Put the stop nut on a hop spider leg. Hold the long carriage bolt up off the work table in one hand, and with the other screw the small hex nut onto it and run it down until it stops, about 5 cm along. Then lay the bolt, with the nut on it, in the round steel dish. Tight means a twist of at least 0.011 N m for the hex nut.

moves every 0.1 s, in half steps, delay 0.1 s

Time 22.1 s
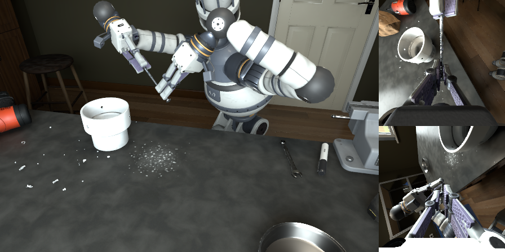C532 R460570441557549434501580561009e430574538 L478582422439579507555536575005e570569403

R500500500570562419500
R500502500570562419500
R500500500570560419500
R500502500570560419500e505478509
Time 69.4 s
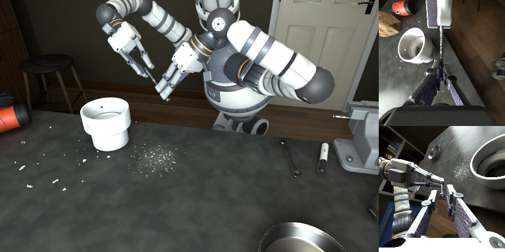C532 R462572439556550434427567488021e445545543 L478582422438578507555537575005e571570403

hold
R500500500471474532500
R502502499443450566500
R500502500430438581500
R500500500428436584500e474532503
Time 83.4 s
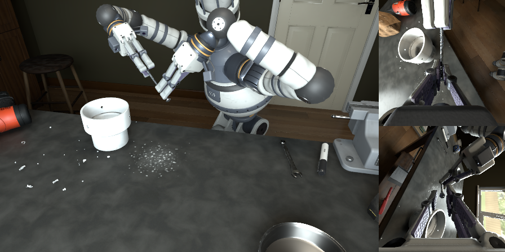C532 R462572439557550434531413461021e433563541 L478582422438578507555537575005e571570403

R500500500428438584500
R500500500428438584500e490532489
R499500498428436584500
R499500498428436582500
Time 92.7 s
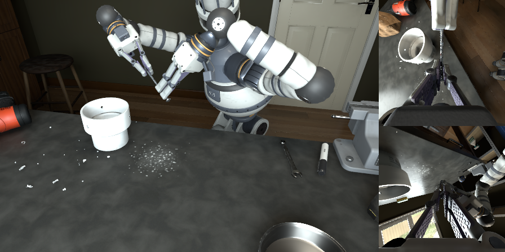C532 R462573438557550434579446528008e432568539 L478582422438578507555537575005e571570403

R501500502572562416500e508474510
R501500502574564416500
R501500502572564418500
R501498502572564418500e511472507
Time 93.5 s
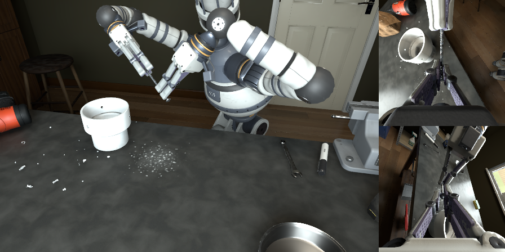C532 R463573438557550434462445425008e437556543 L478582422438578507555536575005e571570403

R500498500572562418500
R500498500572564418500e520472501
R500498500572564418512
R500498500572564416500
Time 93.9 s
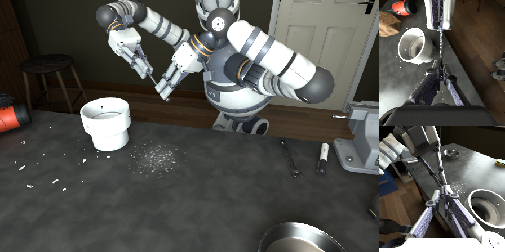C532 R463573438557550434420517443008e441550542 L478582422438578507555536575005e570570403

R500498500567560422500
R500500500545540449500
R500500500520516480500
hold
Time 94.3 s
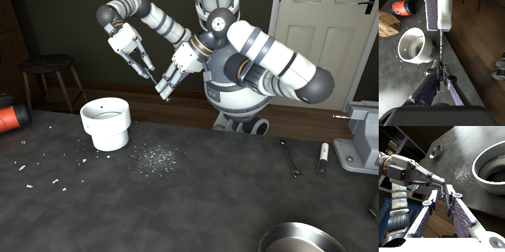C532 R463572438557550434427567487020e444546542 L478582422438578507555537575005e571570403

R500500500500500500500
hold
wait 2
R500500500472476534500
R500500500443450566500
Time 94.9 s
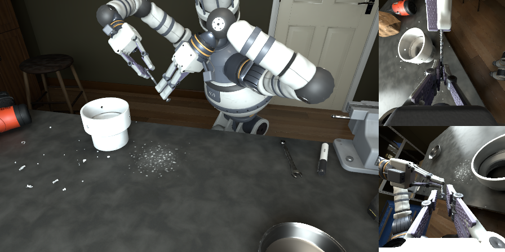C532 R463572438557550434426566486020e444546542 L478582422438578507555537575005e571570403

R500502500428438584500e472532504
R500502500428436584500
R501500502428436584500
R501500502426436584500
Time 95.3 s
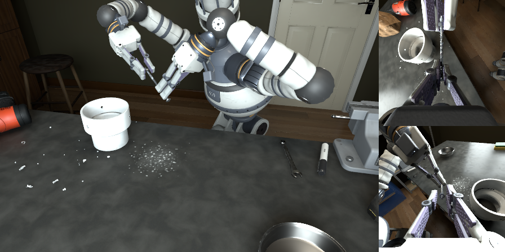C532 R463573438557550434424501435020e439552543 L478582422438578507555537575005e571570403

R498502501428438582500
R498502501428436584500e479536495
R499502498428436584500
R499500498428436584500
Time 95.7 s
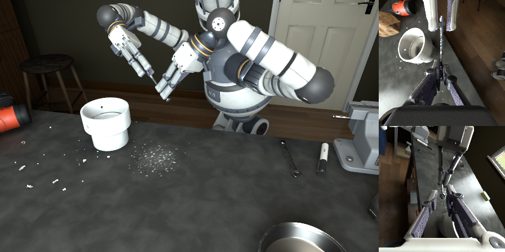C532 R463573438557550434477433429020e435559542 L478582422438578507555537575005e571570403

R498500501428436584500
R498500501428438584500
R497500499428436584500e488534491
R499500498428436584500
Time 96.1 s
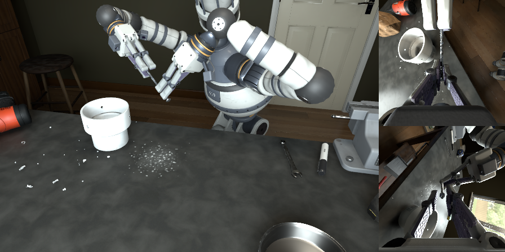C532 R463573438557550434539414468020e433563541 L478582422438578507555537575005e571570403

R501500497428436582500
R502500499428436582500
R502498499426436584500e493532488
R499500498426438584500
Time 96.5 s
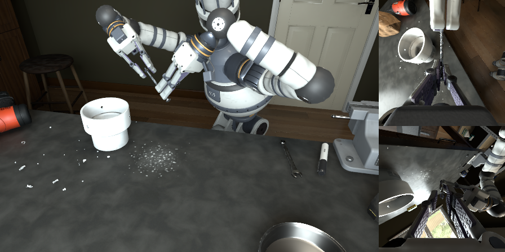C532 R462573438557550435582460541020e431571538 L478582422438578507555537575005e571570403

R500500500428438584500
R500498500428438584500
R502500499430438583500e500522487
R502500499428436584500
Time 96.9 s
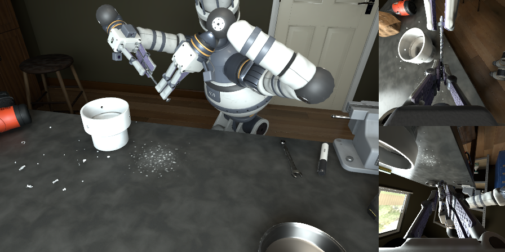C532 R462572438556550434556535575020e431575536 L478582422438578507555537575005e571570403

R500500500428436584500
R500500500428436584500e500524489
R500500500428438584500
R502500499428436584480
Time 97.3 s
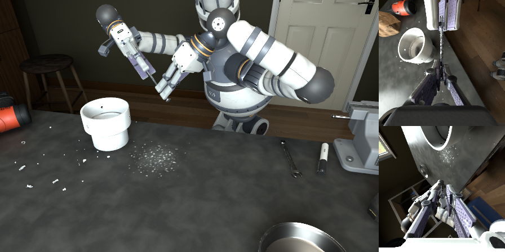C532 R463572438557550434489583554020e431580533 L478582422438578507555537575005e570570403

R503500501428436584500e503520484
R502500499437444572500
R500500500482486520500
R500500500534532460500
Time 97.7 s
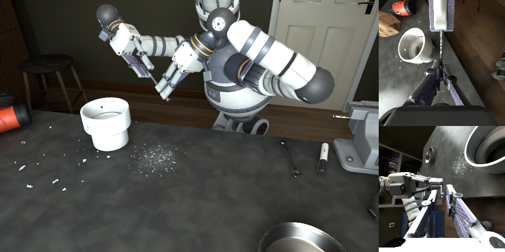C532 R463572438557550434436577504016e431582531 L478582422438578507555537575005e571570403

R500500500564558425500e498484507
R499500498574564416500
R497502499574562416500
R498500501573564414500
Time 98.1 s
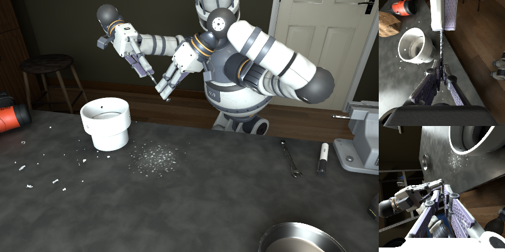C532 R463572438556550434477586545010e431580533 L478582422438578507555537575005e571570403

R500500500572564416500e499480515
R500500500572564418500
R500500500572564418500e502478510
R500502500574564416500
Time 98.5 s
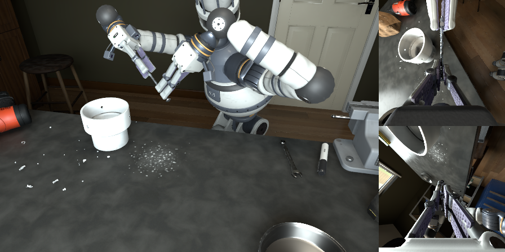C532 R463573438557550434554538575009e431574536 L478582422438578507555536575005e571570403

R500500500573564414500
R500500500574564416500
R500500500572562418500e505478509
R501500502572562418500
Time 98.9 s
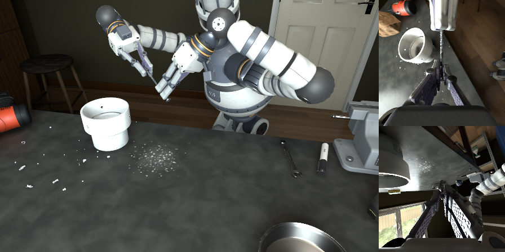C532 R463573438557550435582462542009e432569538 L478582422438578507555536575005e571570403

R501500502572564416500
R501500502572564416500
R500500500574564416500
R500500500572562418500e511472507
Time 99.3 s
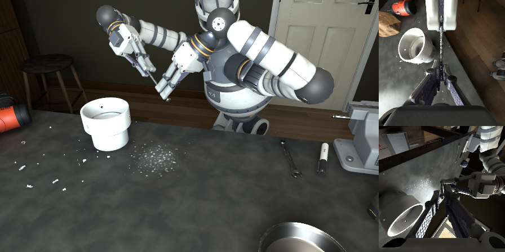C532 R463573438557549434555418486009e433565540 L478582422438578507555536575005e570570403

R500500500572564418500
R501500502572564416500
R500500500572564416500
R500500500572564416500e514472503
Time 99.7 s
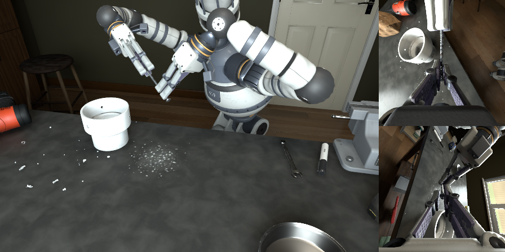C532 R463573438557549434488426434009e435559542 L478582422438578507555536575005e571570403

R502498499572562418500
R500500500572562418500
R500498500574564416500
R500500500574564416511
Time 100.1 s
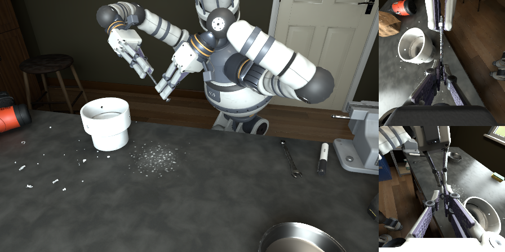C532 R463573438557549434425498433009e440552543 L478582422438578507555536575005e570570403

R500498500572564418500e523472498
R500500500568558424500
R500500500544538452500
R500498500518516480500
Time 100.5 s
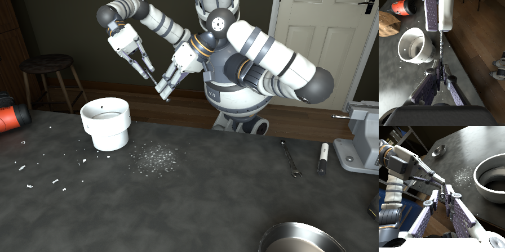C532 R463573438557549434425564483021e444547542 L478582422438578507555537575005e570570403

hold
hold
hold
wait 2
R502502499471476532500
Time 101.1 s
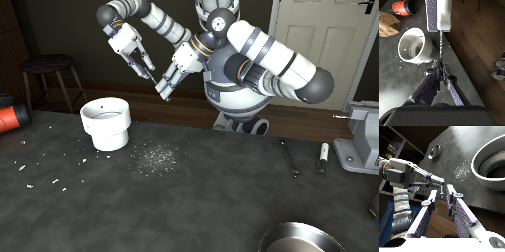C532 R463572438557550434427567488021e444546542 L478582422438578507555537575005e570570403

R502502499445450565500
R500502500430438581500
R498500501428436584500e474534503
R499502503426436584500
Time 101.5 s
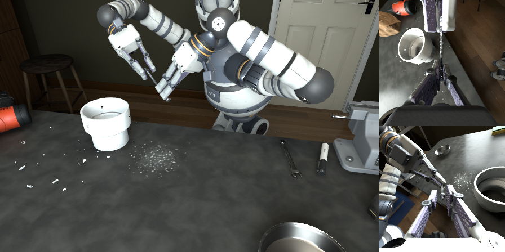C532 R463573438557550434419520445021e440551542 L478582422438578507555537575005e571570403

R498500501428438584500
R500500500428438584500
R500500500428436584500
R500502500428436584500e480536492
